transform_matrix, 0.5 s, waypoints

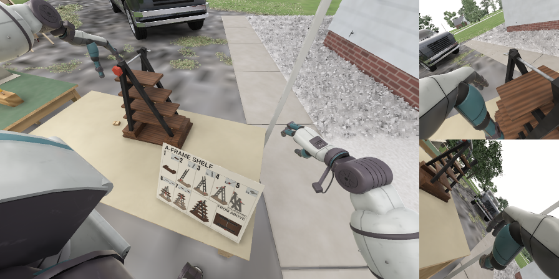R 675 -23 989, 56 25 -79, 35 80 49, 64, tips 21 16 153, 34 100 154, 9 100 154. L 517 849 1134, 6 -18 -98, -96 -29 -1, 119, tips 22 12 152, 29 -129 154, 5 -130 154. Base. Head 34 50. Camera 159 42 1476, 53 35 -77, 55 -83 0
right matrix: -0.754 0.347 0.557 0.675 0.550 0.798 0.248 -0.023 -0.359 0.493 -0.792 0.989; gripper: 0.064; thumb: 0.021 0.016 0.153; index: 0.034 0.100 0.154; middle: 0.009 0.100 0.154
left matrix: 0.283 -0.957 0.064 0.517 -0.939 -0.290 -0.184 0.849 0.195 -0.008 -0.981 1.134; gripper: 0.119; thumb: 0.022 0.012 0.152; index: 0.029 -0.129 0.154; middle: 0.005 -0.130 0.154
base: 0.000 0.000 0.000
head: 0.585 0.874

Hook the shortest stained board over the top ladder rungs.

right matrix: -0.755 0.347 0.557 0.675 0.550 0.798 0.248 -0.023 -0.358 0.493 -0.793 0.989; thumb: 0.021 0.015 0.153; middle: 0.009 0.099 0.154
left matrix: 0.285 -0.957 0.063 0.499 -0.939 -0.291 -0.182 0.905 0.192 -0.007 -0.981 1.156; thumb: 0.022 0.014 0.152; index: 0.030 -0.130 0.154; middle: 0.006 -0.130 0.154
